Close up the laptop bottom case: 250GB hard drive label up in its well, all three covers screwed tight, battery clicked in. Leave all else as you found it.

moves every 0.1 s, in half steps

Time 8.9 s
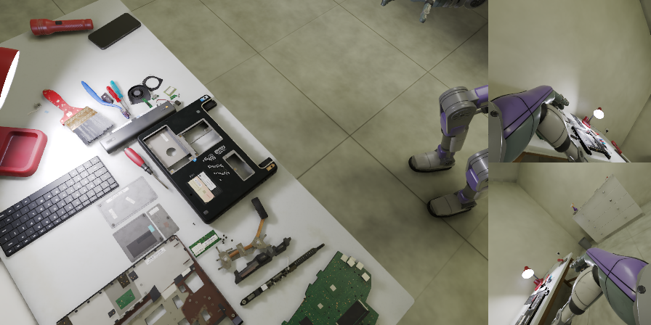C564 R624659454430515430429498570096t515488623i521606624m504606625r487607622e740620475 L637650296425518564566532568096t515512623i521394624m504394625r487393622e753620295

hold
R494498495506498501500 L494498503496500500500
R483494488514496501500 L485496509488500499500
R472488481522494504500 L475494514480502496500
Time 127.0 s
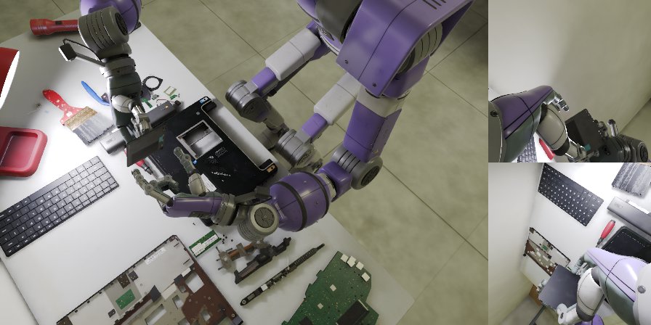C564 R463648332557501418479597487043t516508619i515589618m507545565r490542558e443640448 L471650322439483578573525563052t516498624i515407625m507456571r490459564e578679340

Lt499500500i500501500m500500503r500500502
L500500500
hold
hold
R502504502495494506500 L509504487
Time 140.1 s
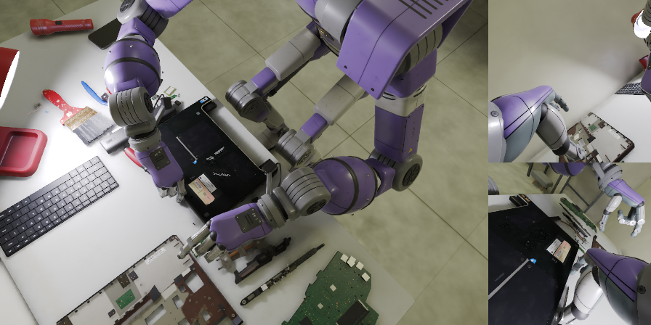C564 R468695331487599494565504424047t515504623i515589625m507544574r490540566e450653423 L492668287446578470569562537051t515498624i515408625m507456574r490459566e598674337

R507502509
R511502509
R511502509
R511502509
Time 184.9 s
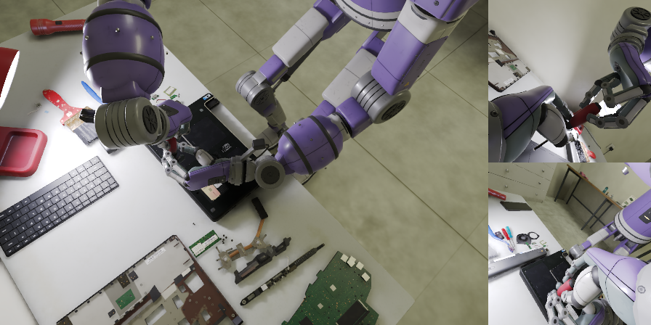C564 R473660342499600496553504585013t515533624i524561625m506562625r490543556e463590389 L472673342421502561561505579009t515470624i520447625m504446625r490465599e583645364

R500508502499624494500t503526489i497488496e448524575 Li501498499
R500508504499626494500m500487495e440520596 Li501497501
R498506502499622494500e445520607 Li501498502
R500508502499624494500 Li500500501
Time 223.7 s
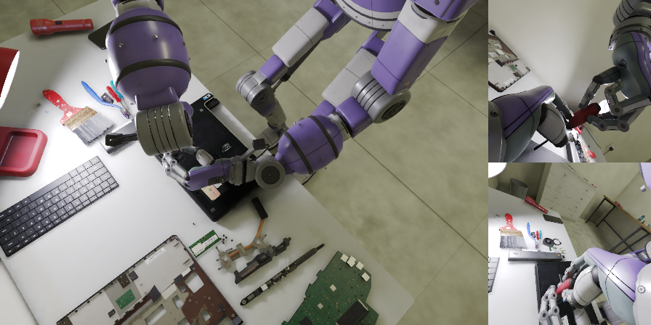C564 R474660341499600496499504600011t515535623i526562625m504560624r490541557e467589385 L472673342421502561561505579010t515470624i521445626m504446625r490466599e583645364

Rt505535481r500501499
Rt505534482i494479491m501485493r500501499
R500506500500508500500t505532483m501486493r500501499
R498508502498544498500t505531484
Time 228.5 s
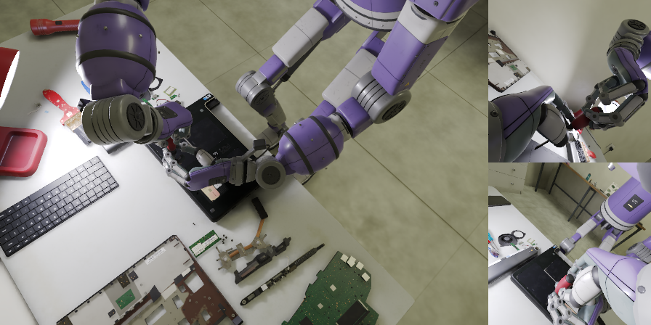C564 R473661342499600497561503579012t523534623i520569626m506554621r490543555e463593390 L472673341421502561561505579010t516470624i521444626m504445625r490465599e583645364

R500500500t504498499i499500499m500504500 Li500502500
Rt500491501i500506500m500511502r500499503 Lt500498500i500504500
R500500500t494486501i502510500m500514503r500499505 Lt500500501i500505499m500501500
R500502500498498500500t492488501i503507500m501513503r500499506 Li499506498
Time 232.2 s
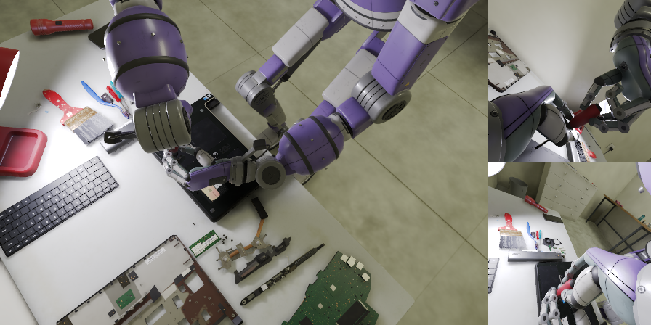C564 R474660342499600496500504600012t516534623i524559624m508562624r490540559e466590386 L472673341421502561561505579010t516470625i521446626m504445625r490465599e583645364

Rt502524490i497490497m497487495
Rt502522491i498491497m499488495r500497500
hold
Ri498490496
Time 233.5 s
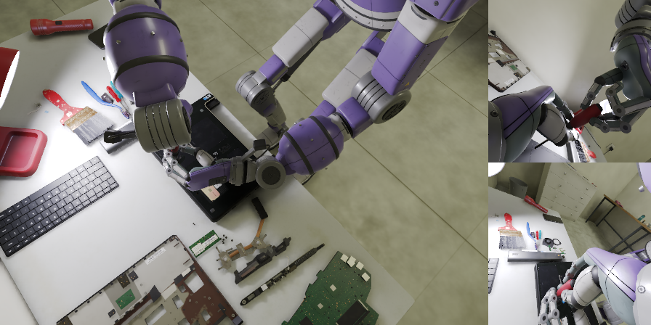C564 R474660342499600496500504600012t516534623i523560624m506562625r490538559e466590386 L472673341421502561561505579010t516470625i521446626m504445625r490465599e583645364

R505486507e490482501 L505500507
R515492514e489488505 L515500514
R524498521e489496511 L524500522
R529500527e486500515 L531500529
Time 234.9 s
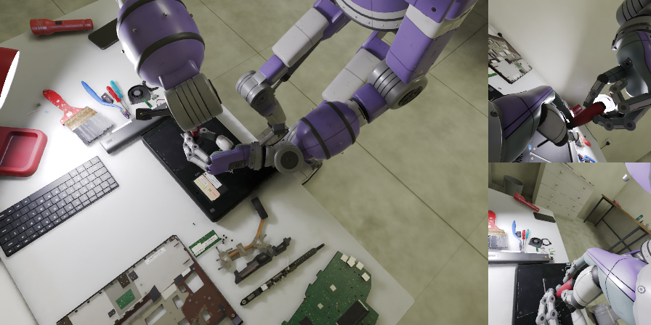C564 R485658352500600496500504600012t516534623i523560624m506562625r490538559e460588391 L482673351421502561561505579010t516470625i521446626m504445625r490465599e593644373

R502502500 L502500502
hold
hold
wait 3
L498500498
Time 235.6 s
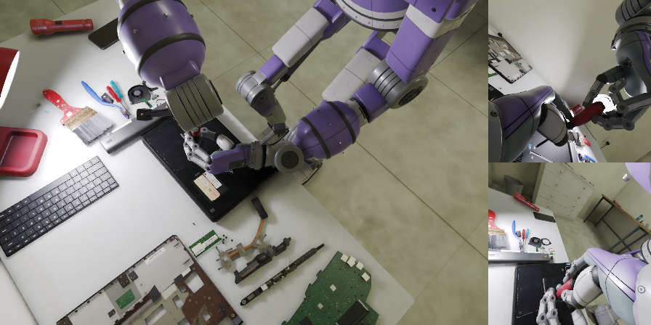C564 R485659352500600496499504600012t516534623i523560624m506562625r490538559e461588391 L483673352421502561561505579010t516470625i521446626m504445625r490465599e594644373

R498498500
hold
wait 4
R500502498
R500504498
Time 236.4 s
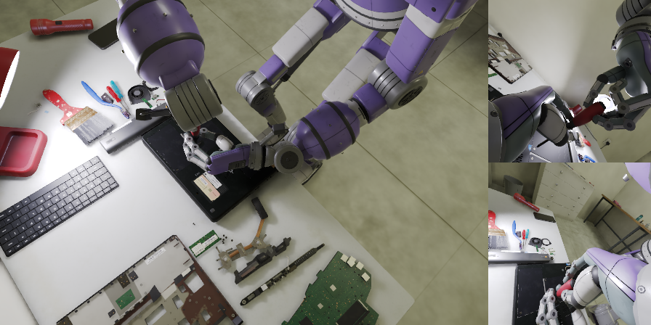C564 R485659352500600496500504600012t516534623i523560624m506562625r490538559e461588391 L482673351421502561561505579010t516470625i521446626m504445625r490465599e593644373

R500506500
R500508500 L498500500
R500508500
R500508500 L500500500
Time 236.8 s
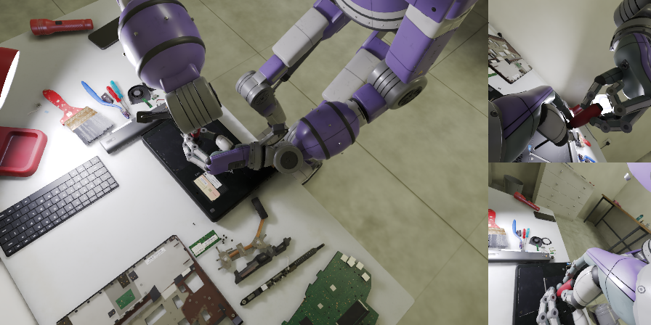C564 R485660352500600496499504600012t516534623i523560624m506562625r490538559e461589391 L482673351421502561561505579010t516470625i521446626m504445625r490465599e593644373

L504500500
L506500501
hold
hold
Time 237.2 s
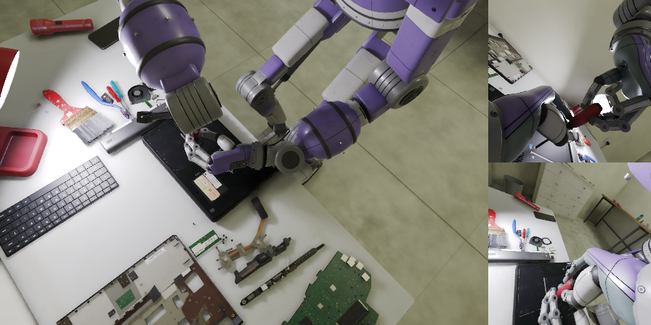C564 R485660352500600496499504600012t516534623i523560624m506562625r490538559e461589391 L483673351421502561561505579010t516470625i521446626m504445625r490465599e594644373

L500500500
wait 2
R498506502498548498500
R496506502498596496500e476518538 L498500500
R496506504500618496500
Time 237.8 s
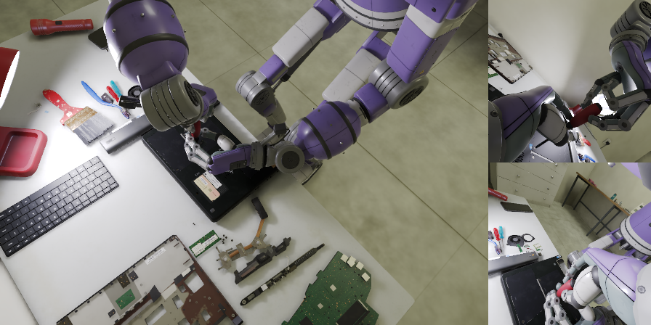C564 R484660352500600496542504591012t516534623i523560624m506562625r490538559e459591395 L483673351421502561561505579010t516470625i521446626m504445625r490465599e594644373

R498506502500620496500
R498506504499618494500e460522582
R498506504499618494500 L498500500
R498506504498620496500
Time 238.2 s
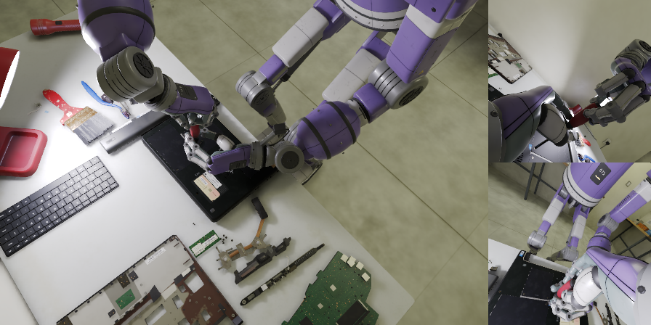C564 R484660352499600496596502527012t516534623i523560624m506562624r490538559e451595411 L483673351421502561561505579010t516470625i521446626m504445625r490465599e594644373

R498506502500620496500e469512607 L498500498
R498506502499618494500 L498500498
R500506502499618494500
R502506502499612494500
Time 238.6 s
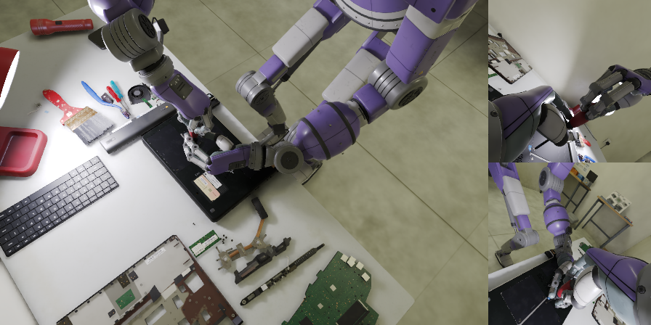C564 R484660352499600497584499445012t516534623i523560624m506562624r490538559e446597432 L483673351421502561561505579010t516470625i521446626m504445625r490465599e594644373

R506506503499604494500e510532577
R506506501499602494500e539576574
R504506500498606496500e564604563
R500506500500610498500
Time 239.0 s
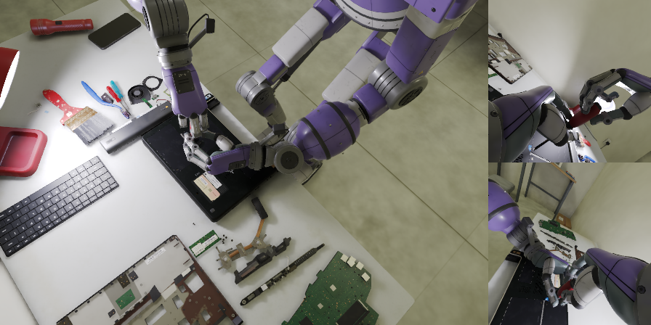C564 R485660352500600497523497403012t516534623i523560624m506562624r490538559e453610447 L483673351421502561561505579010t516470625i521446626m504445625r490465599e594644373

R500506498500616496500
R498506498498618496500
R498506498498622498500
R500506498500620498500
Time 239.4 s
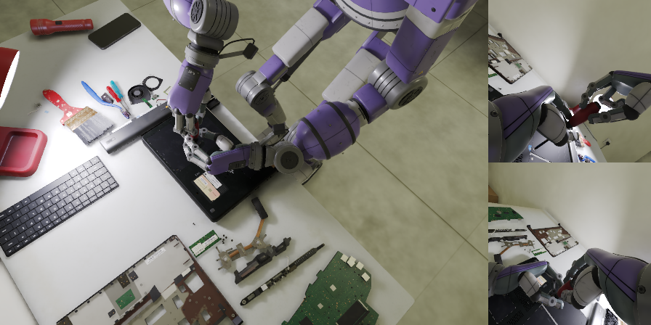C564 R485660351500600496442496419012t516534623i523560624m506562624r490538559e469628444 L483673351421502561561505579010t516470625i521446626m504445625r490465599e594644373

R500506498500620496500e601564418
R500506498500598498500
R502506500502552500500
R502506502502516500500
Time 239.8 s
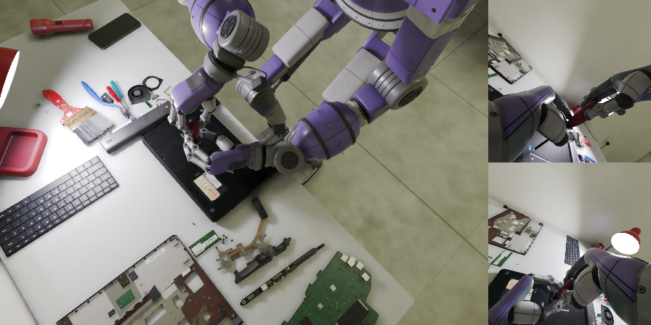C564 R485660351500600496408498461012t516534623i523560624m506562624r490538559e485637431 L483673351421502561561505579010t516470625i521446626m504445625r490465599e594644373

hold
hold
Rt501513496i499495498m500493498
R500506500500498500500t500501500i500499500m500499500
Rt500499500i500501500m500501500
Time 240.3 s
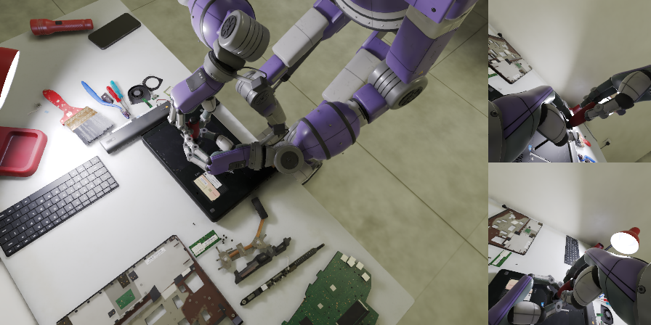C564 R485660351499600496408498461014t516532624i523560624m506563625r490538559e485637431 L483673351421502561561505579010t516470625i521446626m504445625r490465599e594644373

R500506502502498500500t500499500i500502500m500502500
Rt500499500i500502500m500502500
R500500502500490500500t500498500i500503500m500502500
R498498502500452502500t500491500i500508501m500508500r500501503
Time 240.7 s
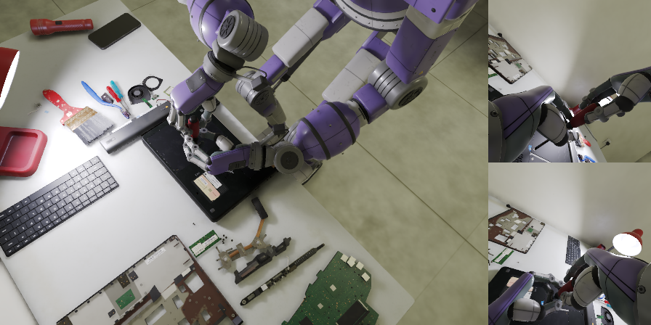C564 R485661351499600496409498458018t516531624i523563624m506565625r490538559e484637432 L483673351421502561561505579010t516470625i521446626m504445625r490465599e594644373

R496496504500410504500t500490500i500509500m500508500r500501504e419458570
R495494508500388504500i500507500r500501504
R497492508500382502500i500504500r500502504
R499494506500378502500t499499501
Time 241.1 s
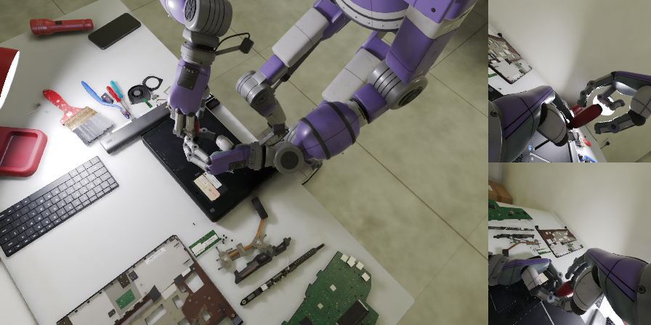C564 R484660353499600497472497404036t516521624i523572625m506573625r490540564e467626446 L483673351421502561561505579010t516470625i521446626m504445625r490465599e594644373

R498498504500380502500m500500501r500501502e415406524
R496498500500388502500r500500501
R496496500500396502500r500500501
R498496498500400502500
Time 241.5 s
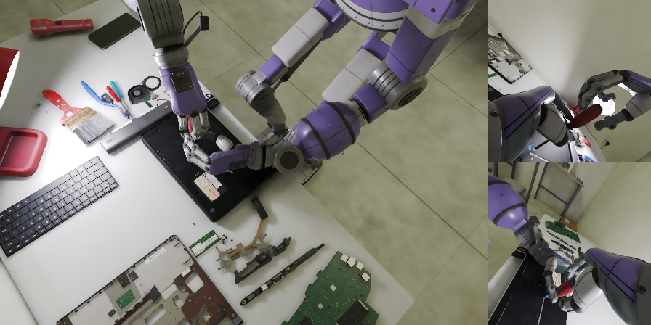C564 R484660353498600497550498413037t515521625i523573625m506573626r490540566e452609447 L483673351421502561561505579010t516470625i521446626m504445625r490465599e594644373

R498498498500398500500
R498498498500396500500
R500498498500390502500
R500498496502382504500e507482394
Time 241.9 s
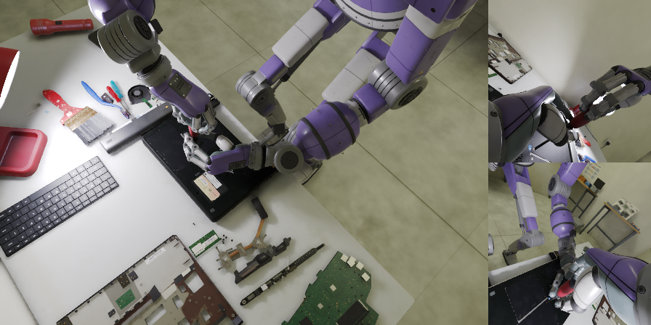C564 R484660353499600496593499463037t515521625i523573625m506573626r490540566e449604433 L483673351421502561561505579010t516470625i521446626m504445625r490465599e594644373

R500498496502376504500
R500498498502378504500
R502500498502376504500e527468390
R502498498501376506500
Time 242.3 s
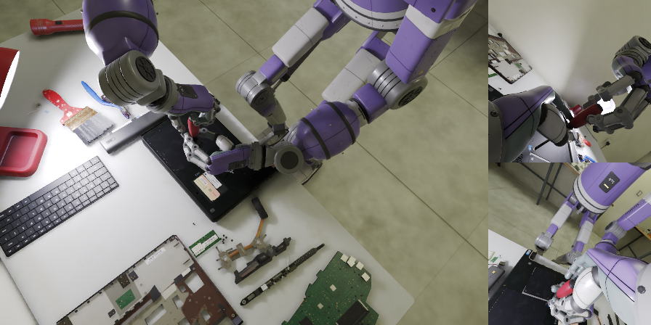C564 R484660352500600495582503558037t515521625i523573625m506573626r490540566e453599410 L482673351421502561561505579010t516470625i521446626m504445625r490465599e594644373

R500498498501380506500e535468413
R502498498501378506500e532458421
R502498498501378508500e527452434
R502498500501390506500
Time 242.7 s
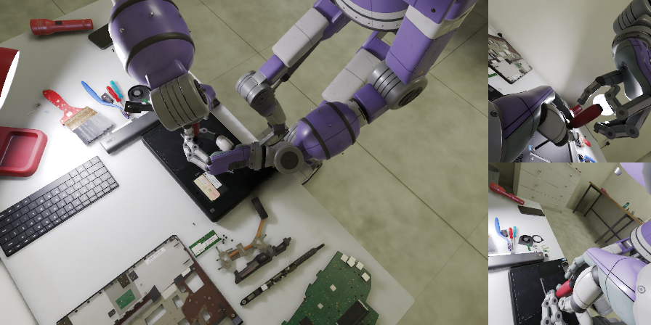C564 R484660352500600495517505598037t515521625i523573625m506573626r490540566e459591394 L483673351421502561561505579010t516470625i521446626m504445625r490465599e594644373

R500498500504428504500e515474471
R500500500502466502500
hold
hold
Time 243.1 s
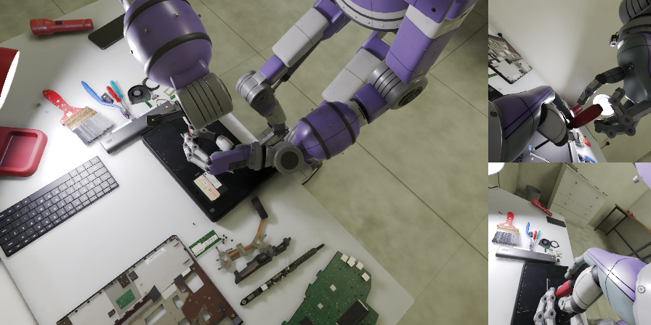C564 R484660352500600496483504598037t515521625i523573625m506573626r490540566e461587390 L483673351421502561561505579010t516470625i521446626m504445625r490465599e593644373

R500500498t500502500m500498500
R500500496t500508500i500495501m500492500
Rt500512500i500489501m500488500
R502500498t500506500i500488500m500494500
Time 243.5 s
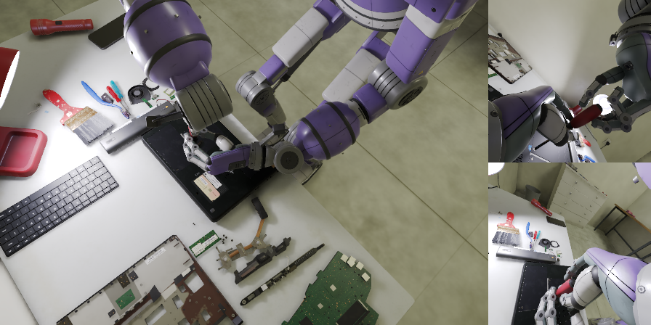C564 R484660352500600496483504598024t515528625i523568626m506566626r490540566e461587390 L483673351421502561561505579010t516470625i521446626m504445625r490465599e593644373

R502502498500502500500t500505499i500493499m500495499
Rt501506498m500496498
R500502500t502517494i499493497m500492496r500500498
R500504500t503526490i498488496m499488495r500500497
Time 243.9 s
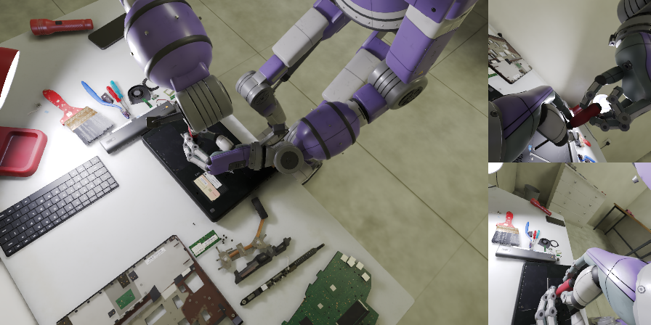C564 R484660351500600496484504599014t515533624i524562625m506561624r490540565e461588390 L483673351421502561561505579010t516470625i521446626m504445625r490465599e594644373

R500504500500502500500
Rt503525490i498486495m499488495r500500497
R500504500500502500500t503528488i498484494m500487494r500500497
Rt503529487i497483494m500486494
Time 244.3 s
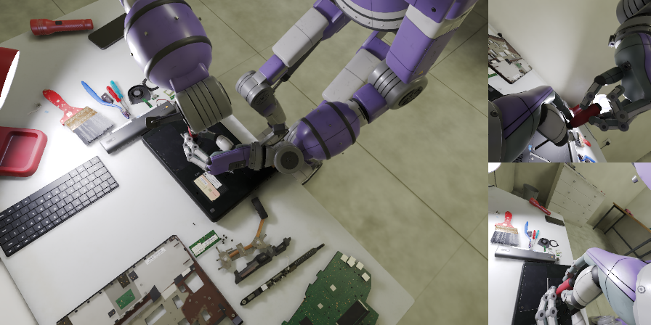C564 R484660351500600496485504599012t515534623i524562625m506560624r490540562e462588390 L483673351421502561561505579010t516470625i521446626m504445625r490465599e594644373

R500506500t503531486i497482493m500485493r500500497
Rt503529488i497483494m499486494
Rt502526489i497484494m499487494r500501497
Rt502524491i497487496m499489495
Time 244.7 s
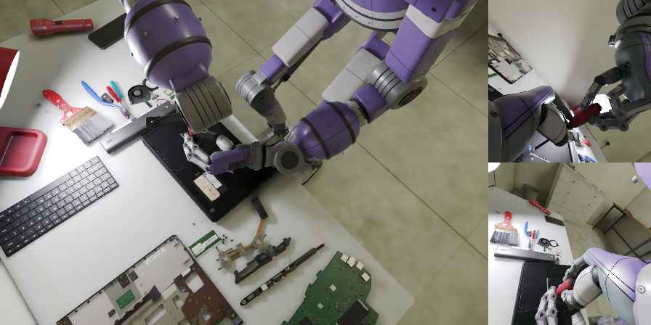C564 R484660352500600496485504599012t515533624i524562625m506560624r490541558e462588390 L483673351421502561561505579010t516470625i521446626m504445625r490465599e594644373

Rt502520492i498488496m500491496r500501498
R500504500500508500500t501518494i498489497m500492497r500501499
R498506500500550498500t501516495i498490497m500493497r500501499e493508511
R498506498498596496500r500501499
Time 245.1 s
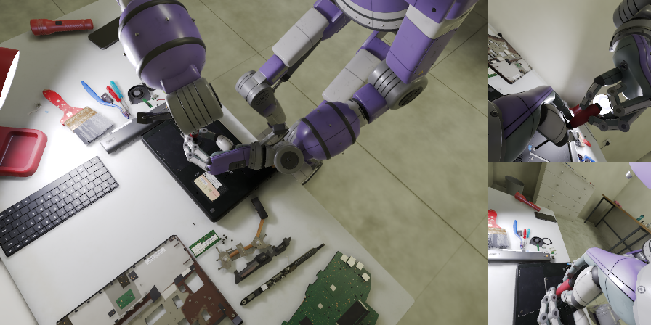C564 R484660351499600496509504600013t515533624i524562625m506560625r490542556e461589390 L483673351421502561561505579010t516470625i521446626m504445625r490465599e594644373

R498506498498620496500t501516495r500501499
R498506500498622496500e466524561
R496506500499622494500t501519494i498490497
R496506500499622494500t502520493i498489496m499492497e457520588
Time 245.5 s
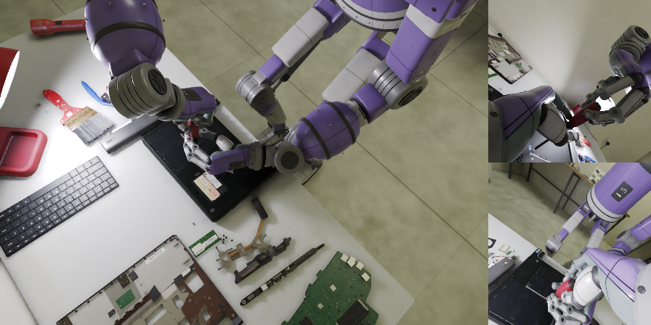C564 R484660351499600496575504566013t515532624i524562625m506560624r490543555e455593402 L483673351421502561561505579010t516470625i521446626m504445625r490465599e594644373

R496506502499626494500
R498506502499624494500e463514611
R498506504499622494500t502521493
R498506504499624494500t502522492
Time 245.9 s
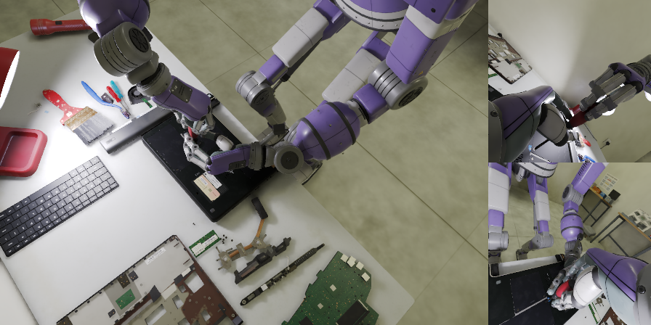C564 R484660351499600496598501481013t515533624i523561625m505559624r490543555e447596424 L483673351421502561561505579010t516470625i521446626m504445625r490465599e594644373

R498506504499614494500
R502506502499606494500m500492496e506528585
R504506502499602494500e532568580
R502506502498600496500e559600572
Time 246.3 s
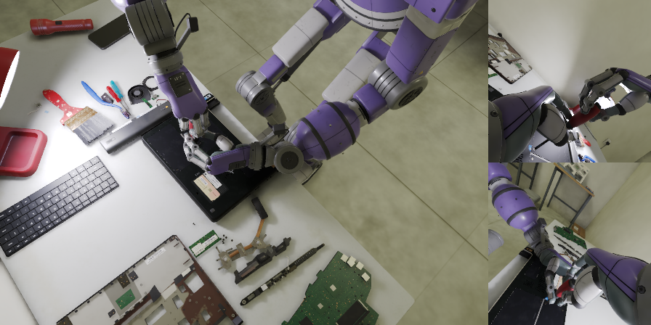C564 R484660352500600497547497412012t515533624i523562625m505559624r490543555e448603442 L483673351421502561561505579010t516470625i521445626m504445625r490465599e594644373

R498506504498604498500e573606554
R498506504498612498500t502523491i498487495m500491496
R500506502498622496500m500490496
R500506500498622496500t502524491
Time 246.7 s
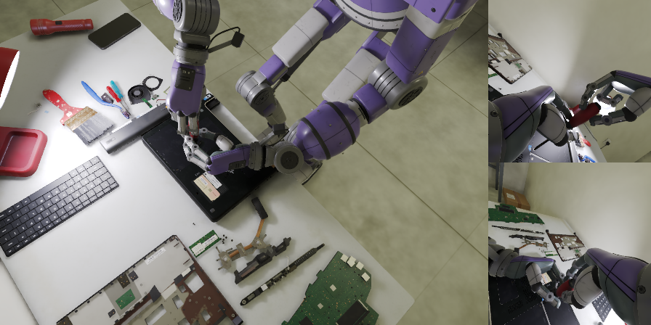C564 R484660352500600496477496403012t514533624i524562625m506560624r490543555e464623448 L483673351421502561561505579010t516470625i521445626m504445625r490465599e594644373

R500506500500622498500
R502506500500624498500e604570422
R502506500500612498500
R502506502502566500500t503522491i498487496
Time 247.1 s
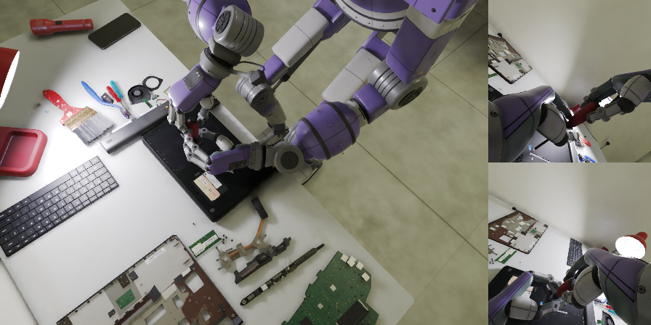C564 R484660352500600495412498453012t514533624i524562625m506560624r490543555e484637434 L483673351421502561561505579010t516470625i521445626m504445625r490465599e594644373

R502506502502522500500 Li500501499
hold
Rt503521493i498488496m500491497
R500500500500500500500 Li500500501
hold
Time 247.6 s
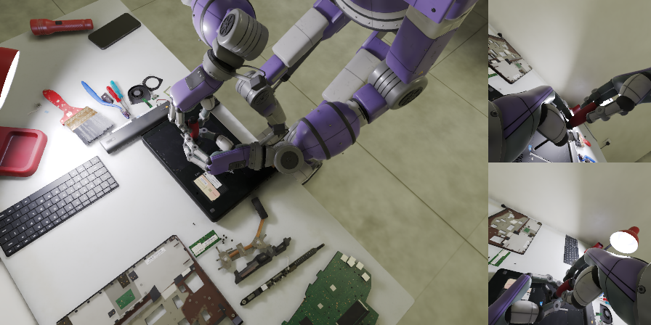C564 R484660352500600496408498462012t515533624i524562625m506559625r490543555e487638432 L483673351421502561561505579010t516470625i521446625m504445625r490465599e594644373

hold
hold
R500500500
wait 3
R500504500t502518493i498489496m500492496
R500506500t501508498i499496499m500497499
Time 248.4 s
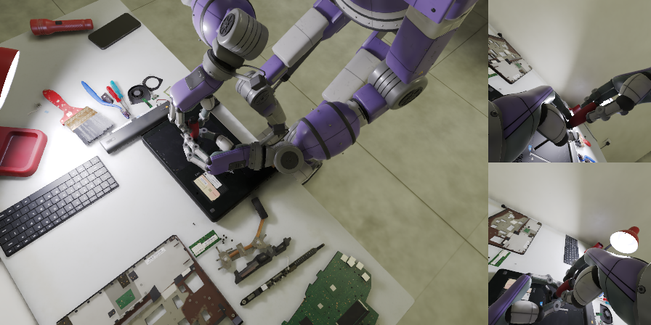C564 R484660352500600495408498462013t515533624i524562625m506559625r490543555e487638432 L483673351421502561561505579010t516470625i521446626m504445625r490465599e594644373

R500506502502498500500t500499500i500501500m500501500
Rt500499500
R500506500500498500500t500499500i500502500m500502500
R500502500500490500500t500498500i500502500m500503500
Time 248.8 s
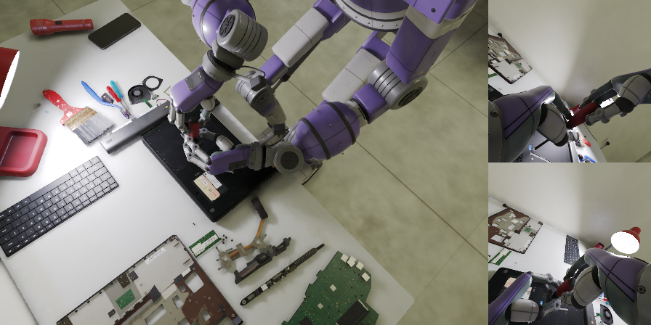C564 R484661352500600496408498460017t515531624i524564625m506561625r490543555e487638432 L483673351421502561561505579010t516470625i521446626m504445625r490465599e594644373

R498498502500452502500t500496500i500504500m500505500r500500501
R498496502500410504500t500490500i500509500m500511500r500498505e421460566
R500494504500388504500i500507500r500497506
R500494504502380504500r500498507
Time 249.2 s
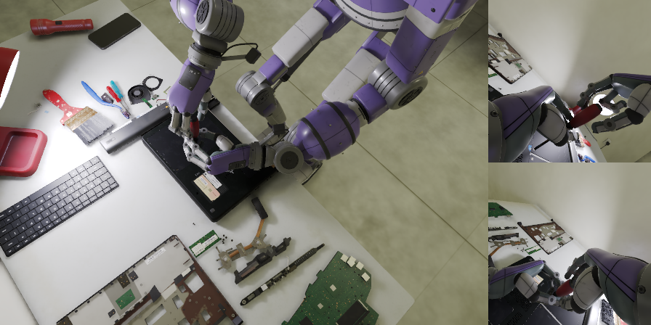C564 R484660353499600497451497413035t515522624i524572625m506572625r490540561e473631443 L483673351421502561561505579010t516470625i521446626m504445625r490465599e594644373

R500494502500378504500r500499505
R498496500500378502500r500500504
R498496500500384500500
R498496500500392500500e437420472
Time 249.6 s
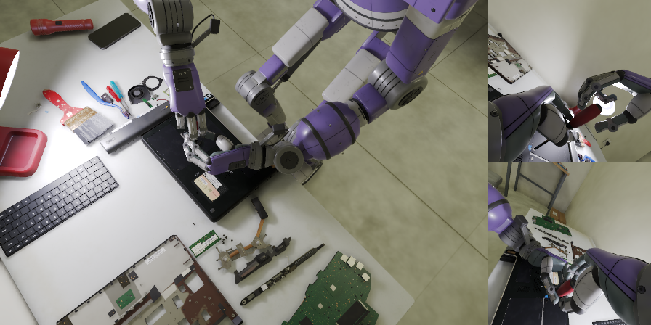C564 R484660353498600497524498403037t514521624i524572625m506573625r490540565e456615448 L483673351421502561561505579010t516470625i521446626m504445625r490465599e594644373

R496496500500394502500
R496498498500396502500
R500498498500390502500
R500498498500384502500
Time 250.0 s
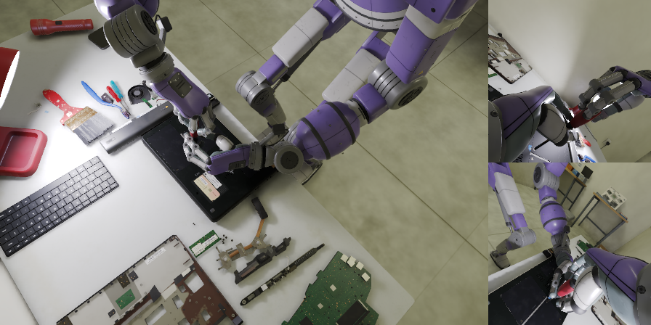C564 R484660353498600496591500458037t514520624i524572625m506573625r490540566e450605436 L483673351421502561561505579010t516470625i521446626m504445625r490465599e594644373

R500498496502382502500
R502498496502380504500
R502498498502376504500e522470386
R502498498502380504500e525462392
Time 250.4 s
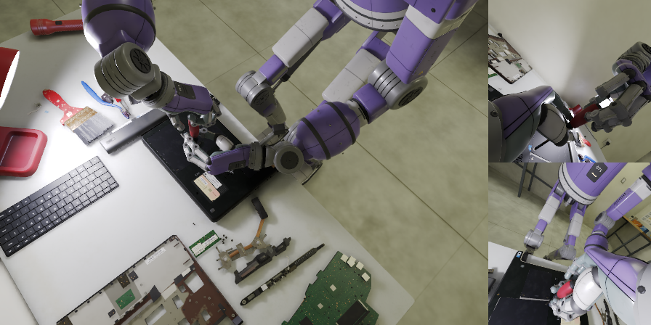C564 R484660352500600495590502543037t514520624i524572625m506573625r490540566e453602414 L483673351421502561561505579010t516470625i521446626m504445625r490465599e594644373

R500498498501378506500
R502498498501380506500e533462415
R502498498501378506500e528452424
R500498498501378508500e525442434
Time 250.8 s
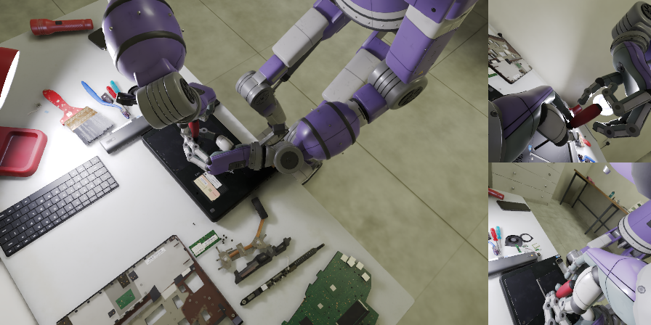C564 R484660352500600495535505594037t514520624i524572625m506573625r490540566e458593396 L483673351421502561561505579010t516470625i521446626m504445625r490465599e593644373

R500500500501398506500e519452452
R500498500502438504500
R502500500502472502500
hold
